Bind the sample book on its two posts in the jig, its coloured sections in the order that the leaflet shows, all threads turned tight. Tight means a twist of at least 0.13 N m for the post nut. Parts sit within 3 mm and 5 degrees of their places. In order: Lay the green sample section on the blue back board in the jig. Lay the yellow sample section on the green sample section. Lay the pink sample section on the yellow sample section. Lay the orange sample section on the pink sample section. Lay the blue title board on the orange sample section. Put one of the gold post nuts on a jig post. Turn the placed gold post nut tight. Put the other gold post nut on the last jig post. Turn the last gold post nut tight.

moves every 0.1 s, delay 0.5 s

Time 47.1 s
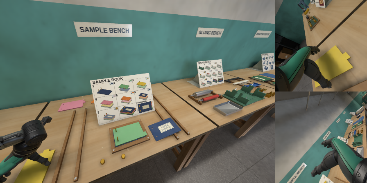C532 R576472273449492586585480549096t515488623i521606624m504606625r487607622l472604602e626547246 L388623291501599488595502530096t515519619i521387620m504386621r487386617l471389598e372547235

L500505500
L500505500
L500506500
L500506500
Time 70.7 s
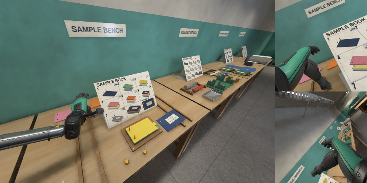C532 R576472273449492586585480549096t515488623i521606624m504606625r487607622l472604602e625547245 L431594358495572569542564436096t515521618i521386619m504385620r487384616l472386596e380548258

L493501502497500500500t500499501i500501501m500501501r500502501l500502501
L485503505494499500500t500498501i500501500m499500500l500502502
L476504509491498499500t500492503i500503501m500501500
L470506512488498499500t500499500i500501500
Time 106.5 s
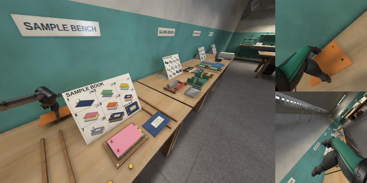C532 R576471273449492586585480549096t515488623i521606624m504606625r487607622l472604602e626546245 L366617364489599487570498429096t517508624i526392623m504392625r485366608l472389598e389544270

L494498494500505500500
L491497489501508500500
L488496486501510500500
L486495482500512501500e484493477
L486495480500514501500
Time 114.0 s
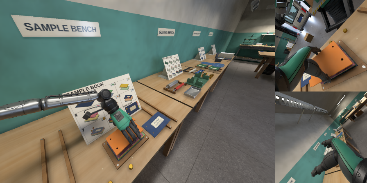C532 R576472273449492586585480549096t515488623i521606624m504606625r487607622l472604602e626547245 L485612325517597515433500574096t517508624i526392623m504392625r485366608l472389598e405543284

L501500501
L502500501
L502500500
L501500500
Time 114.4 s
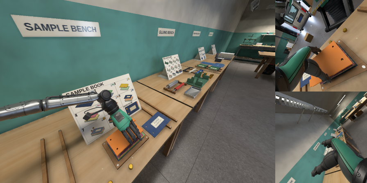C532 R576472273449492586585480549096t515488623i521606624m504606625r487607622l472604602e626547245 L485614325517597515433500574096t517508624i526392623m504392625r485366608l472389598e405543284

L499500500
hold
L499500499
hold
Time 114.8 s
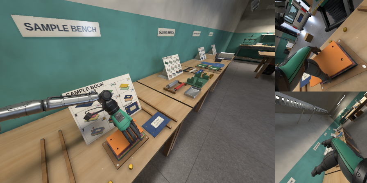C532 R576472273449492586585480549096t515488623i521606624m504606625r487607622l472604602e626547245 L485614325517597515433500574096t517508624i526392623m504392625r485366608l472389598e405544284

hold
hold
L500502500500500501500
L500504500499500502500
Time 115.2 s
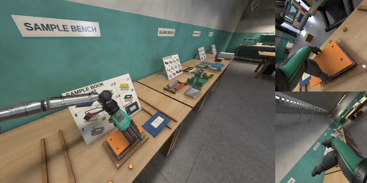C532 R576472273449492586585480549096t515488623i521606624m504606625r487607622l472604602e626547245 L485614325517597515433500574096t517508624i526392623m504392625r485366608l472389598e405544284

L501506500498500503500
L501507500497500503500
L501509500498500503500e508500505
L500510500498500502500
L500511500498500502500m500501500
L500512500498500502500t501493501i501505501
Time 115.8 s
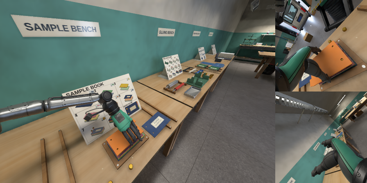C532 R576472273449492586585480549096t515488623i521606624m504606625r487607622l472604602e626547245 L485615325516598515433499574096t517508624i526392623m504392625r485366608l472389598e406544284

L500513501
L500513501499500502500
hold
L499513500
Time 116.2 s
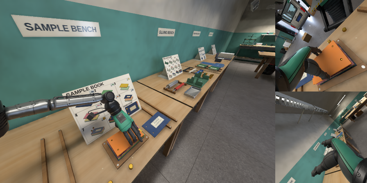C532 R576472273449492586585480549096t515488623i521606624m504606625r487607622l472604602e626547246 L486617326512599512433500574088t516500626i525397624m503398626r485366608l472389598e409544286

hold
hold
L499512500501501500500
L498511500502500500500
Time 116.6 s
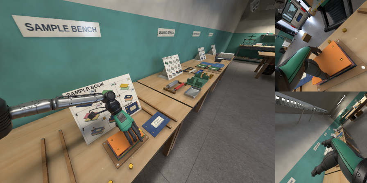C532 R576472273449492586585480549096t515488623i521606624m504606625r487607622l472604602e626547246 L486617326511599510433500574088t516501626i526397624m504398625r485366608l472389598e410544287

L498510500502500499500
L498509500503500498500
L497507500503499497500
L497506500503499497500
L497506500503499498500m500502500
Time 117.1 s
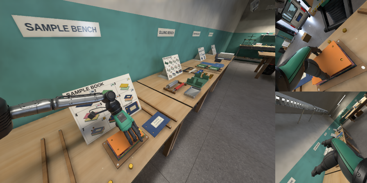C532 R576472273449492586585480549096t515488623i521606624m504606625r487607622l472604602e626547246 L486617326511599510433500574088t516501626i526397624m504398625r485366608l472389598e410544287

L498507500503500498500t503494501
L498511500502500499500t503495501
L499515501500500501500
L499516501499500502500
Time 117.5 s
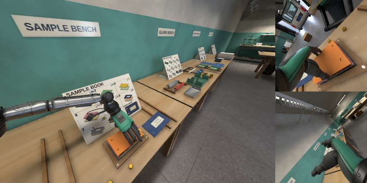C532 R576472273449492586585480549096t515488623i521606624m504606625r487607622l472604602e626546246 L485617326514598514432500573087t516500626i526396624m504399626r485366608l472389598e407545285

L499517501499500503500
L499518501499500503500i501504501
L499518501
L499518501
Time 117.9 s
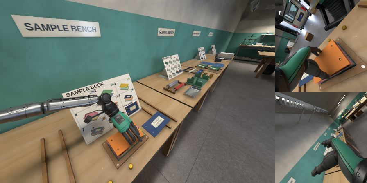C532 R576472273449492586585480549096t515488623i521606624m504606625r487607622l472604602e626546246 L485617326518597517431500573086t515499626i526395623m504400626r485366608l472389598e405545284

L499518501500500502500
hold
Li500503501
hold
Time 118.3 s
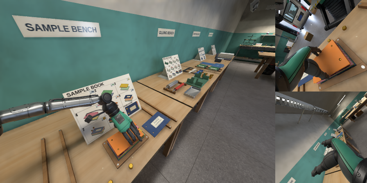C532 R576472273449491586585480548096t515488623i521606624m504606625r487607622l472604602e626547246 L485617326516597516431500573087t514499626i525395623m503400625r485366608l472389598e406546285

L500516500502500502500
L500514499503499502500
L499513499504499501500
L499511499505499501500i500503501e495497497
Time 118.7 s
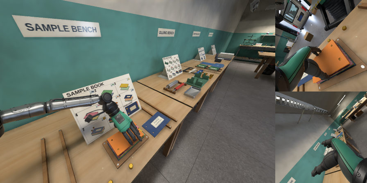C532 R576472273449492586585480549096t515488623i521606624m504606625r487607622l472604602e626547246 L485618326516598515431501573089t514501626i525394623m503399625r485366608l472389598e406546285

L499510499506499501500
L499509499506498501500
L499509499506498500500
L499510499505499500500
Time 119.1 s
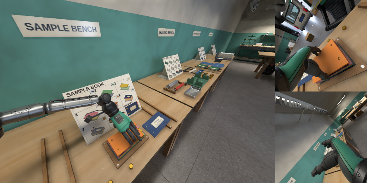C532 R576472273449492586585480549096t515488623i521606624m504606625r487607622l472604602e626546246 L485618326519597514431503573091t515502626i525393622m503398624r485366608l472389598e406547284

L500513499503499502500i500503501
L501517500m501502501
L501518500501499505500
L501519500500499506500m501502501
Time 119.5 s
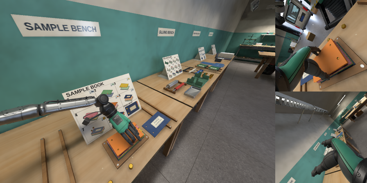C532 R576471273449492586585480549096t515488623i521606624m504606625r487607622l472604602e626546245 L484618326522596519431502572091t516501626i524391622m503398625r485366608l472389598e403546283

L502519500m501502501
L502519500i501502501
hold
L502519500503499506500
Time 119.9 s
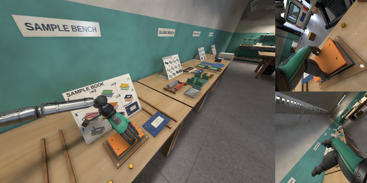C532 R576471273449492586585480549096t515488623i521606624m504606625r487607622l472604602e626546246 L484618326524595520431502572091t516500626i523390621m502397624r485366608l472389598e402547282

L502518500
hold
hold
L501517499504499506500
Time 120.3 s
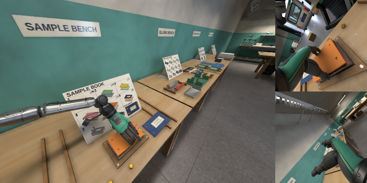C532 R576471273449492586585480549096t515488623i521606624m504606625r487607622l472604602e626546246 L484619326524595518431504572092t516500626i523390621m502397624r485366608l472389598e403548282

L501517499505498505500
L501516500505498503500
L500514500506498502500
L500513500506498502500
L500512500506498502500
L500512500506498502500
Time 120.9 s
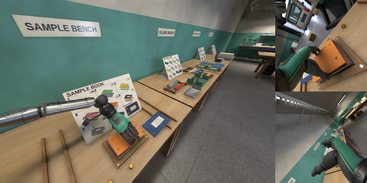C532 R576471273449492586585480549096t515488623i521606624m504606625r487607622l472604602e626546246 L484619326524595518431504572092t517500626i523390621m502397624r485366608l472389598e403548282

L500513500506499502500
L500516501504499503500m501503501
L501520501i501503501
L501521501501498506500
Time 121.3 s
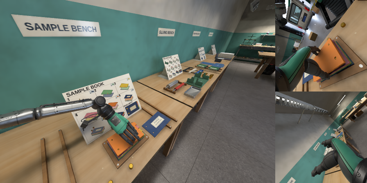C532 R576471273449492586585480549096t515488623i521606624m504606625r487607622l472604602e626546246 L484619326527594521430504571092t516499626i523388620m502395624r485366608l472389598e400549280

L502522501501498507500
L502521501502499508500
L502521501
Li502503501
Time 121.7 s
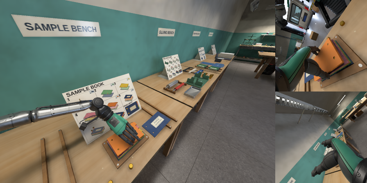C532 R576471273449492586585480549096t515488623i521606624m504606625r487607622l472604602e626546246 L483619326530592524430504571092t517498627i522387620m502395624r485366608l472389598e398549279

L502521501503498508500
hold
Lm502503502
L501501502500500500500
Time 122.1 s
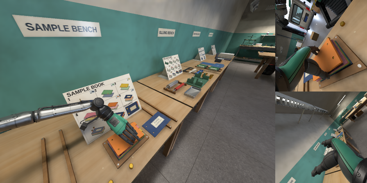C532 R576471273449492586585480548096t515488623i521606624m504606625r487607622l472604602e627546246 L483620327530593522430506571093t517498627i521386619m500393623r485366608l472389598e400550280

hold
Li501501501
Lt500495501
Lt498492501i499501501m500502501
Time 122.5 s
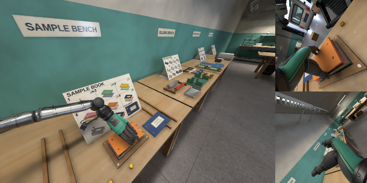C532 R576471273449492586585480549096t515488623i521606624m504606625r487607622l472604602e627546246 L483620327530593521430507571093t517498627i521386618m500393622r485366608l472389598e400550280

Lt498489501i500502501m501502501
hold
L500503500m502503501
L500503501t500492501i501503501
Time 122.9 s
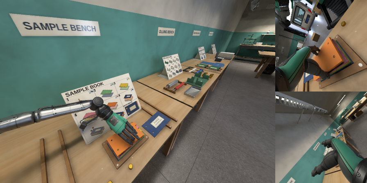C532 R576471273449492586585480549096t515488623i521606624m504606625r487607622l472604602e626546244 L483619326532593520430509571091t518497627i522387619m502395624r485366608l472389598e399551278

hold
L499502501i501504502
Li501503502
L499503501
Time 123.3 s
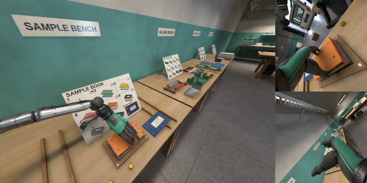C532 R576471273449492586585480549096t515488623i521606624m504606625r487607622l472604602e626546245 L483619327531593521430508571089t517495627i521387619m501395625r485366608l472389598e399551279

L499503501
hold
hold
hold
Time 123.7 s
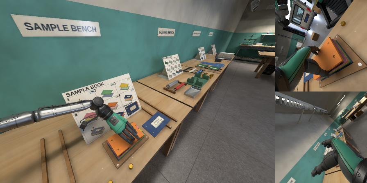C532 R576471273449492586585480549096t515488623i521606624m504606625r487607622l472604602e626546245 L483619327531593521430508571088t517494627i522387619m502394625r485366608l472389598e399551279

L499502500
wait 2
Lt499509498i499500500m500501500
Lt498519495i499500500m499500500
Lt497526492i501500500m500499500
Lt498515496i501501500m501500500
Lt500502499
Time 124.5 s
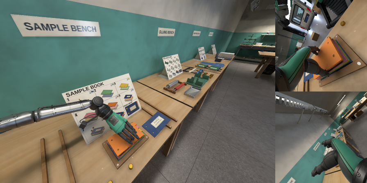C532 R576471273449492586585480549096t515488623i521606624m504606625r487607622l472604602e626546245 L482619327531593521430508571087t517492628i522386619m502394625r485366608l472389598e399551279

Lt501495502m501501500
hold
Lt500497501
hold
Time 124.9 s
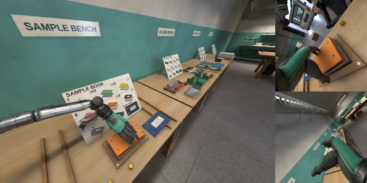C532 R576471273449492586585480549096t515488623i521606624m504606625r487607622l472604602e626546245 L482619327531593521430507571096t515512622i521385619m502394625r485366608l472389598e399551279

hold
L500499500t500501500
L500499500500500501500t500501500i500501500m500501500
L501497498499501503500t500502499i500499499m500499499r500499499l500499499
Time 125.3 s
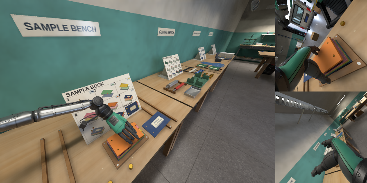C532 R576471273449492586585480549096t515488623i521606624m504606625r487607622l472604602e626546245 L482619327531593521430507571096t515509623i522385619m502394624r485366608l472389598e399551279

L502495495498501505500t500502499i500498499m499498499
L503495494496501507500t500503499m500497499l500498499
L503497494495502508500t500506498i500500501m501494498r502508505l500498498
L503499495495502509500t500507497i500502501r502514508l500499500
L503499494495502509500t500506497i499503502m502496498
L502499494495502509500t500504498m501498499r501511505l499500500
